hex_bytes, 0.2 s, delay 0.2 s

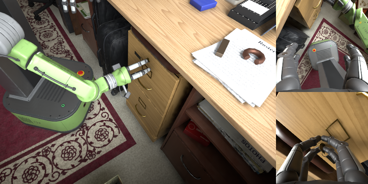R 58 522 496, 84 0 54, -34 77 54, 0, tips 18 -8 146, 18 5 146, -18 9 148, -18 -8 148. L -195 355 655, 8 97 -23, -44 -17 -88, 126, tips 18 74 147, 18 -74 147, -18 -74 147, -18 74 147. Camera 736, 4 82 57, 100 -5 0

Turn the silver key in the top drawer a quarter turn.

8028107FF800800800FFF800800800800800800800800800800800800800800800800800800000800800800800800800800800800800800800
